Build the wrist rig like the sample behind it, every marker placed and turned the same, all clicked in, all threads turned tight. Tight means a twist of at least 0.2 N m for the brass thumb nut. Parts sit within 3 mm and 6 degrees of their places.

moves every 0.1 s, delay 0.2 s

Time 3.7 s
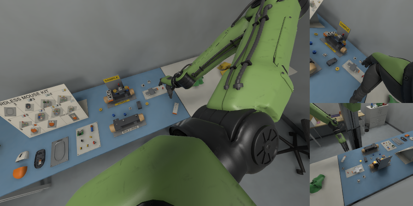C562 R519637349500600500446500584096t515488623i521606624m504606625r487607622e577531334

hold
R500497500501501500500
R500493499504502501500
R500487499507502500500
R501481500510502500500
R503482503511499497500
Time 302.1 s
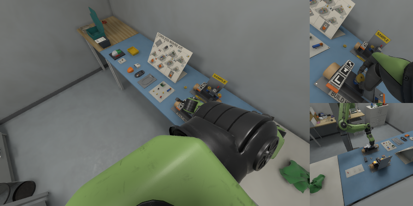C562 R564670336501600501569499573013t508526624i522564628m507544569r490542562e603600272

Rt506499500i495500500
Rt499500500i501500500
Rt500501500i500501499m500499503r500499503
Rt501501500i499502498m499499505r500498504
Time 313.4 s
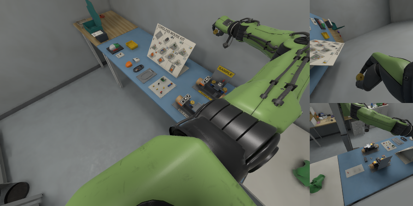C562 R598591432518571568437455563011t515528624i515563625m506545563r490542556e602549315

R475489492495483492500
R474491490495482493500
R474493489494482493500
R474493489493483493500
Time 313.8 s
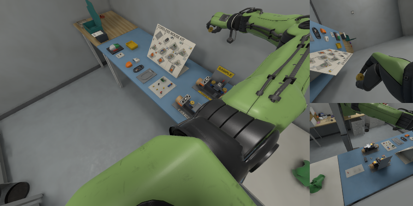C562 R588587430509574567418467548011t515528624i515563625m506545563r490542556e599541318

R474494488493483493500
R474496486493483493500
R475497484492483493500
R475497483492483494500
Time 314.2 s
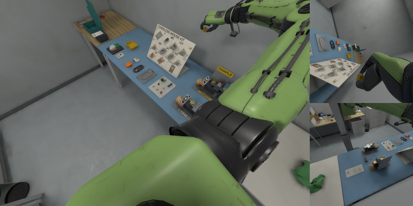C562 R577585425501579561406480528011t515528624i515564625m506545563r490542556e594533321

R476497482491483494500
R477498481491483494500
R477498480491483494500
R477499479490484494500
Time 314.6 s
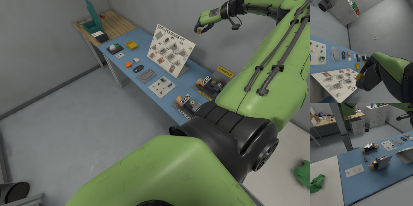C562 R565584417495587550400492503011t515528624i515564625m506545563r490542556e586526326

R478499479489484494500
R480499478489484494500
R480498478489484495500
R481498478489485495500
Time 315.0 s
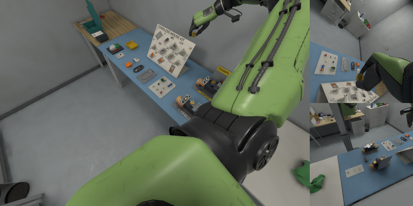C562 R557584409493593537402499483011t515528624i515564625m506545563r490542556e580523329

R482498477488485495500
R483498477488485494500
R483498477488486495500
R486498480489488496500
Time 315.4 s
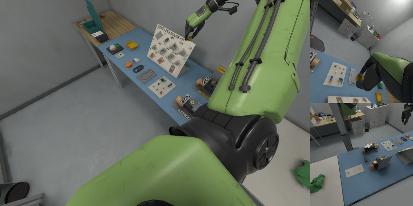C562 R549584399494598521408502461011t515528624i515564625m506545563r490542556e571519333

R490498484491490496500
R493498488493493497500
R494498491495495498500
R497499494497497499500
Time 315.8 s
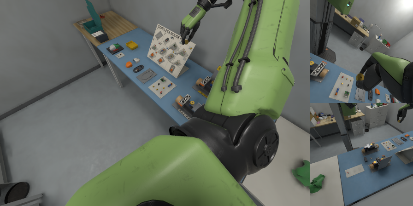C562 R543583390499600504417501444011t515528624i515564625m506545563r490542556e562518337

hold
hold
hold
B500500505
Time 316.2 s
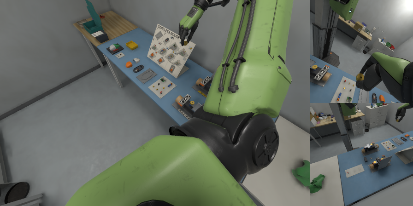C562 R542583388500600500419500441011t515528624i515564625m506545563r490542556e561518337

B500500519
R498499500 B500500538
B500500551
B500500551
B500500540
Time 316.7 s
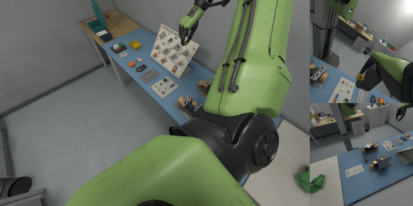C562 R542583388500600500419500441011t515528624i515564625m506545563r490542556e560518337

B500500520
B496500504
R504500499 B487500497
B476500498
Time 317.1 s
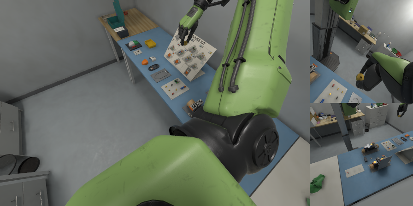C562 R542582388500600500419500441011t515528624i515564625m506545563r490542556e562518336

B466500500
B457500501
B449500501
B443500501
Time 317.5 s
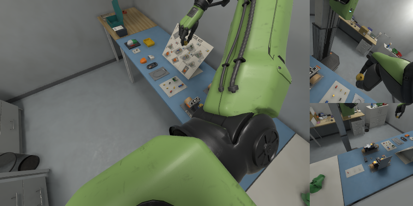C562 R542583388500600500419500441011t515528624i515564625m506545563r490542556e563518334

B437500502
B433500502
B430500502
B428500501
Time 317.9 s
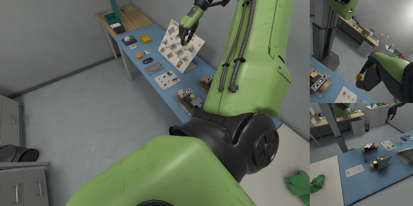C562 R542583388500600500419500441011t515528624i515564625m506545563r490542556e561518336

R500499499t502514496i502488497r500501500 B429500502
B431500502
B435500502
B439500501
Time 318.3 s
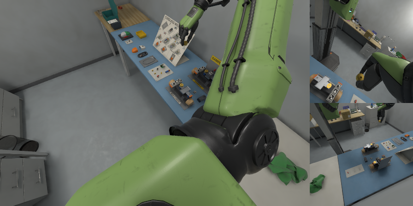C561 R542582388500600500419500441010t515529624i515564625m506545563r490543556e563518334

B446500501
B453500501
B462500501
B472500500
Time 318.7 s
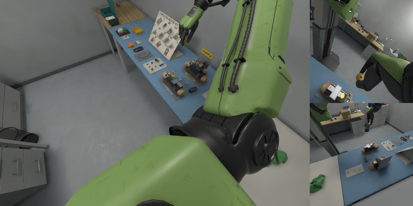C561 R542582388500600500419500441010t515529624i515564626m506545563r490543556e562518336

B482500500
B492500500
hold
hold
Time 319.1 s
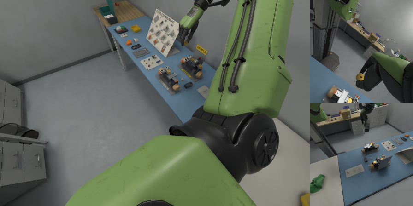C561 R542582388500600500419500441010t515529624i515564626m506545563r490543556e561518338

R499501501 B500500500
R500503499e500504500
R501507498e500508500
R500513499e500514500
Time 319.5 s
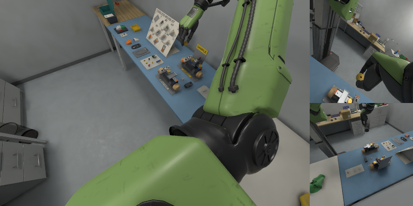C562 R542583388500600500419500441010t515529624i515564626m506545563r490543556e561518336

R499518501e500518500
R499522501e500521500
R500524500e500522500
R500525499e501523500
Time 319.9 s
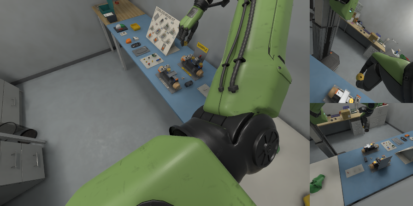C562 R542583388500600500419500441010t515529624i515564626m506545563r490543556e561518337

R500525499e500523500
R500523500e500522500
R500521501e500521500
R500519500e500521500
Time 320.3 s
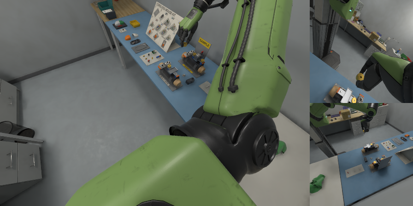C562 R542584388500600500419500441010t515529624i515564626m506545563r490543556e561518337

R499520500e500521500
R499521500e500522500
R499523500e500523500
R500523500e500523500
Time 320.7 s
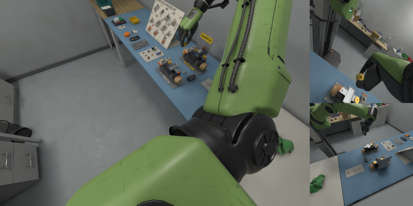C562 R542584388500600500419500441010t515529624i515564626m506545563r490543556e561518337

R500522500e500522500
R500521500e500522500
R500522500e500522500
R500521500e500521500
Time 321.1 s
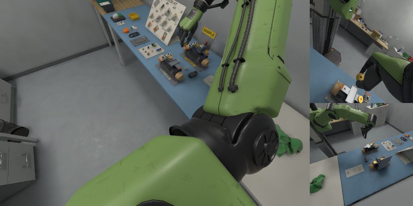C562 R542584388500600500419500441010t515529624i515564626m506545563r490543556e561520337

R500521500e500521500
R500521500e500521500
R499521500e500521500
R499520500e500521500
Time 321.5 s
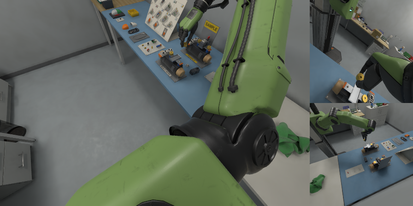C562 R542584388500600500419500441010t515529624i515564626m506545563r490543556e561520337

R499522500e500522500
R500522500e500522500
R500521500e500522500
R500521500e500522500
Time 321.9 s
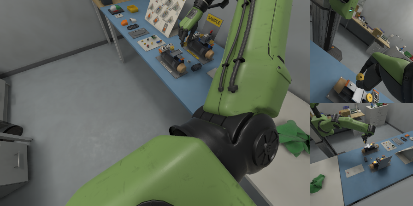C562 R542584388500600500419500441010t515529624i515564626m506545563r490543556e561519337

R500520500e500522500
R500517500e500520499
R500513500e500516499
R499507499e500509500
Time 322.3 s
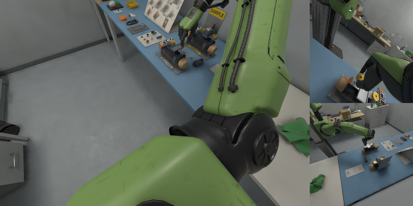C562 R542584388500600500419500441010t515529624i515564626m506545563r490543556e561519337

hold
hold
R500501500
hold
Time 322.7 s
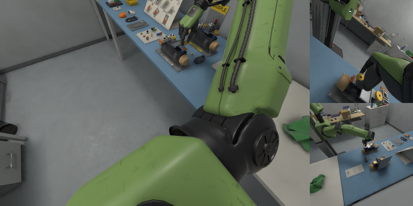C562 R542582388500600500419500441010t515529624i515564626m506545563r490543556e561518337

hold
hold
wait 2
R500500500500502500500
R500500500500504500500
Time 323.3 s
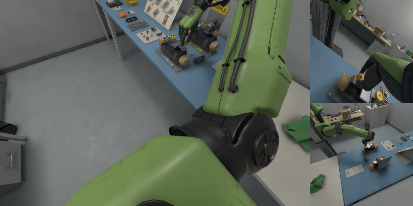C562 R542583388500600500419500441010t515529624i515564626m506545563r490543556e561518337

R500500500500508501500
R500500501500510501500
R500501501499510501500
R500501501499508501500
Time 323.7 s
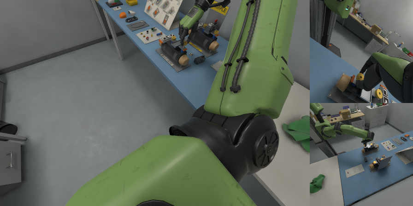C562 R542583388499600500415499447010t515529624i515564626m506545563r490543556e563517336

R499500501500507501500
R499500501500505501500
R500500500500504500500
R500501500499503500500
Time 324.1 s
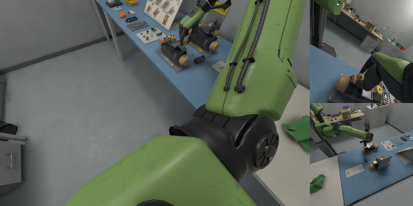C562 R542583389498600500409498458010t515529624i515564626m506545563r490543556e567517334

R499501500500502500500
R499502500500502500500
hold
hold
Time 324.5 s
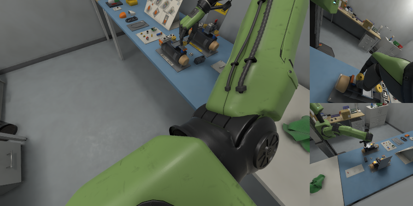C562 R542584389498600499408498462010t515529624i515564626m506545563r490543556e568517334

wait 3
R500500500500499500500
R500501500501498500500
R500502500501497500500
R500503499
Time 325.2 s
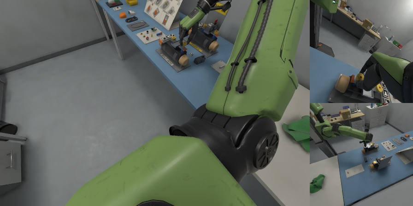C562 R542584389498600499408498461010t515529624i515564626m506545563r490543556e567517334

R500503499500500500500
R500502500
R500502500500501500500
R500503500500501500500
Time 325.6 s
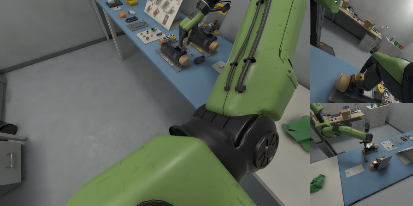C562 R542585389498600500409498460010t515529624i515564626m506545563r490543556e567518334

R500503500
R500503500500501500500
hold
hold
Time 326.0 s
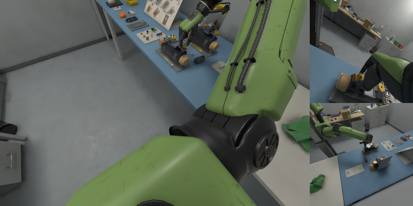C562 R542586389498600500408498461010t515529624i515564626m506545563r490543556e568518334

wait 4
Rt501507498i501493498m500500501r500500501
Rt500496500i500504500m500500502r500499502
Rt498495500i501505500m500500503r500499502
R500501500t493498500i507503500m500500503r500499502
Rt488502500i512498500r500500502
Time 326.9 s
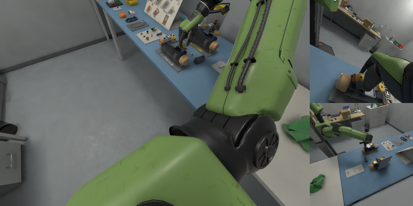C562 R542587389498600500408498461013t515527624i516566625m506544564r490543557e568518334

Rt486507500i514493500m500500502r500500502
Rt491508500i509492500
R499500500t500510500i501491499r500500501
Rt508513499i494487497m500500501r500500501
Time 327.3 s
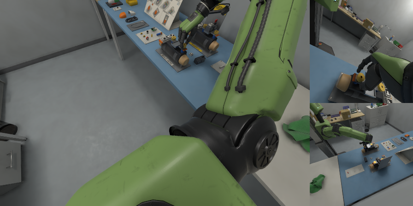C562 R542587389498600500408498461010t501529624i530564626m506544567r490542560e568518334

Rt512514498i492485496
Rt513510499i494490497m500500501r500500501
Ri494490496
Rt513510497i494490495
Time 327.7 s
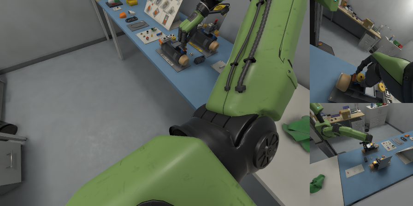C562 R542587389498600500408498461001t502534624i528557626m506544569r490542561e568518334

Rt514511497i494490495m500500501
Rt514512496i493489495
Rt514513495
Rt513515495i494487495
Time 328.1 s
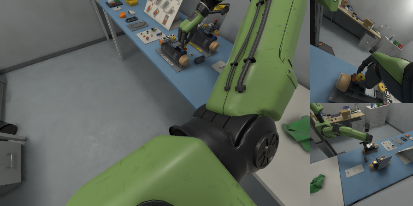C562 R542587389498600500408498461006t505532624i525560626m506544569r490542561e568518334

Rt512516495
hold
Rt504500499i498502500r500500501
Rt503497499i499505500
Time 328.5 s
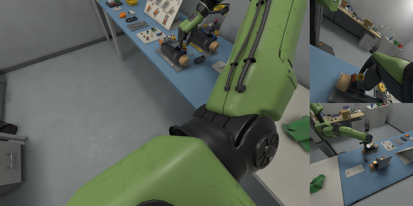C562 R542587389498600500408498461011t514528625i516564626m506544570r490542561e568518334

Rt501497499
Rt496498500i504503500
Rt489501500i510499500
Rt484506500i514495500
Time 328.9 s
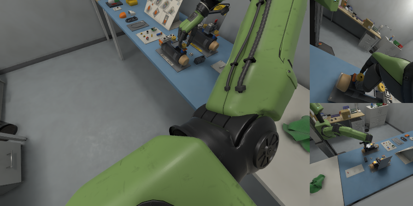C562 R542587389498600500408498461016t515525624i516568626m506544570r490542562e568518334

Rt486508500i512493500
Rt495509500i505492499
Rt505512499i497488497
Rt512514498i493485496
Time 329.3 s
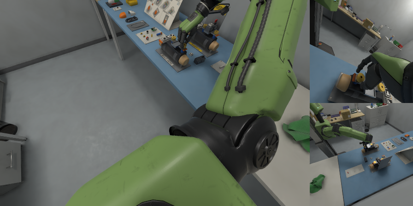C562 R542587389498600500408498461006t498532624i531561626m506544570r490542562e568518334

Rt514510499i494489497
Ri494490497
Rt513510498i493490496
Rt513511497
